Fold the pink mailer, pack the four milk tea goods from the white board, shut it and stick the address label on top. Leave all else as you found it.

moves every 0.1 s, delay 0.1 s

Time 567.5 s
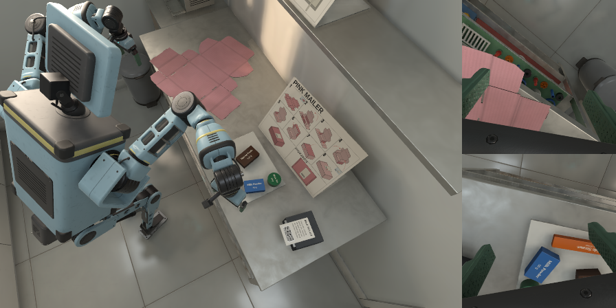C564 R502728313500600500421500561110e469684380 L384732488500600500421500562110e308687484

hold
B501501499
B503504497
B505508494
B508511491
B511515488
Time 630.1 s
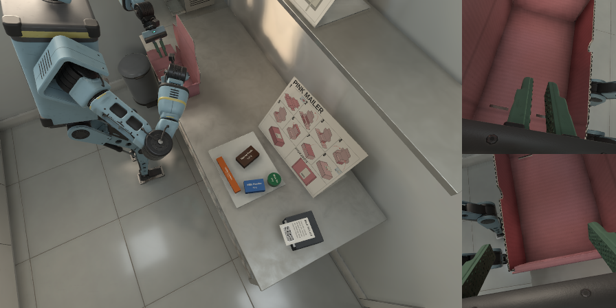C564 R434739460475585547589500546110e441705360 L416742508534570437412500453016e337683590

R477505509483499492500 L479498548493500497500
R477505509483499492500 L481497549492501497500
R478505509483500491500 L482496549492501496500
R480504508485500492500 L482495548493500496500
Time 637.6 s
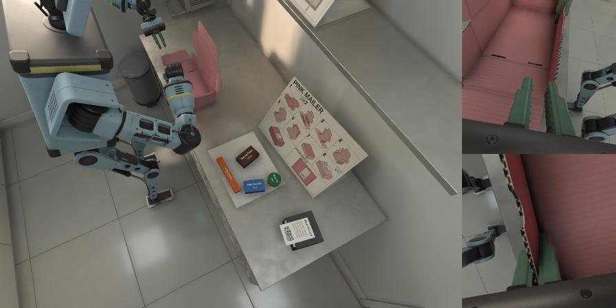C564 R443758446494599513590500544002e463715364 L419738511541550424412500453016e327677552

B501463500
B501463500
B501464500
B500466500
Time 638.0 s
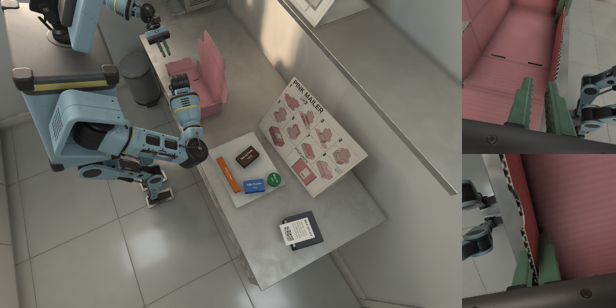C564 R450758433494599513590500544002e468715353 L425738498541550424412500453016e333677541

B500468501
B500471501
B500473500
B500476500
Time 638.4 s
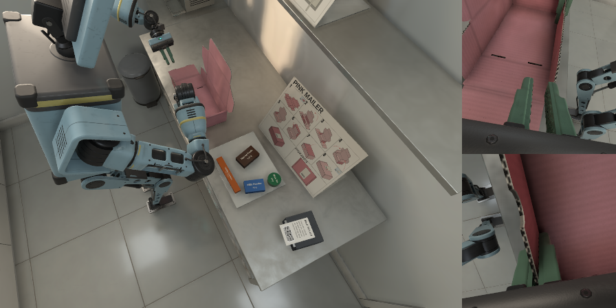C564 R457758420494599513590500544002e476715337 L432738484541550424412500453016e340677526

B501479500
B501482500
B500486500
B500489500
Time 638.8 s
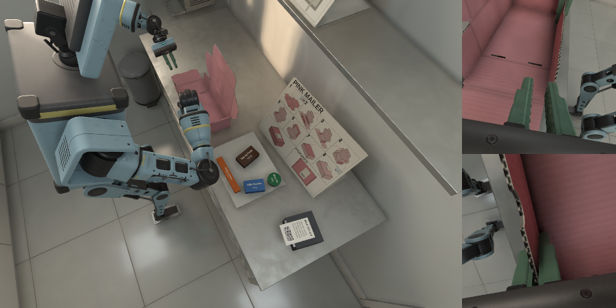C564 R461758412494599513590500544002e479715330 L436738477541550424412500453016e344677519

B500493500
hold
hold
hold
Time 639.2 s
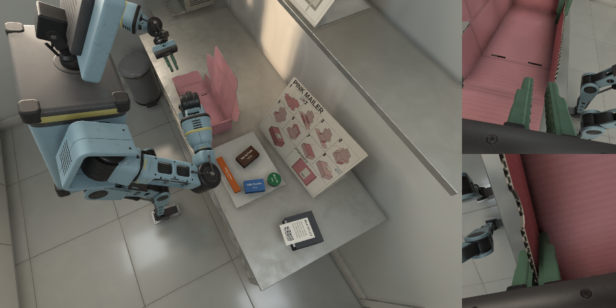C564 R461758411494599513590500544002e480715329 L436738476541550424412500453016e344677517

hold
hold
R500502500 L517509506500500500484
R500505500 L533519513499500500500
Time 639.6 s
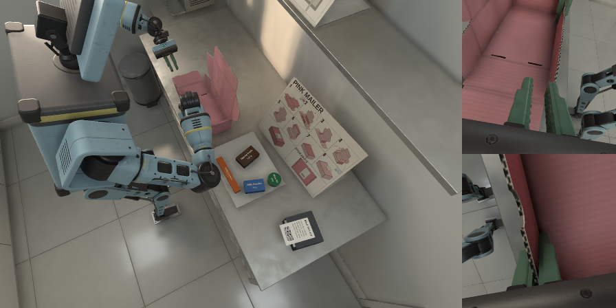C564 R461758411494599513590500544002e480715329 L439739477541550424412500453010e347679517

R500506500 L540522515498500499500
R501506500 L539521515
R500506500 L538522515
R499505500 L539522515499499500500
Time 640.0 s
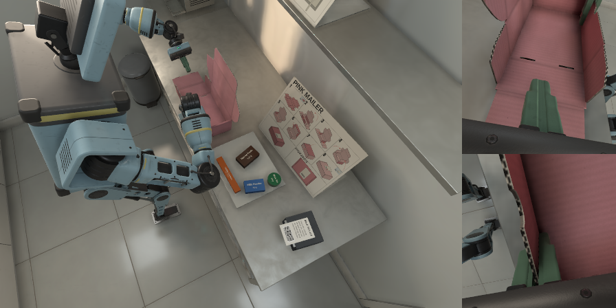C564 R461761411495599513590499544002e480716328 L456749484541548423412500453000e365690515

R499506500 L539522515
R500506500 L536521514499500499500
L522513508500500499500
R500501500 L508504502
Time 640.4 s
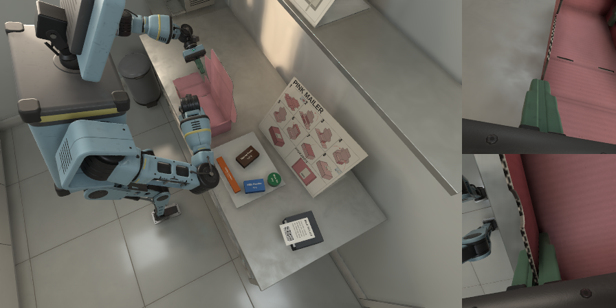C564 R461763411495599513590499544002e479717328 L470757489541546422412500453000e382699509

hold
hold
hold
hold
L500499501
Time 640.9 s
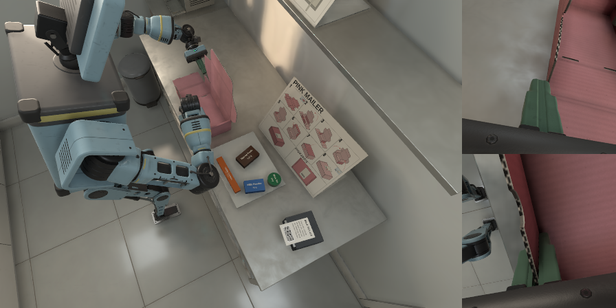C564 R461763411495599513590499544002e479717328 L470757489542547422412500453000e382698509

L500499502
L500499502e501496502
hold
hold
